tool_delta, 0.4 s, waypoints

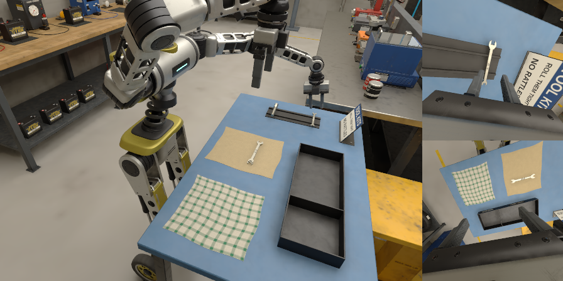R 145 274 667, 0 100 0, 40 0 91, 110. L 542 629 1160, 24 97 -10, 90 -26 -36, 38. Base. Camera 719, 2 60 80, 100 -4 0

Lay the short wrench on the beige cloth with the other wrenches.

R500500500 L499487568498503494500 B500500500
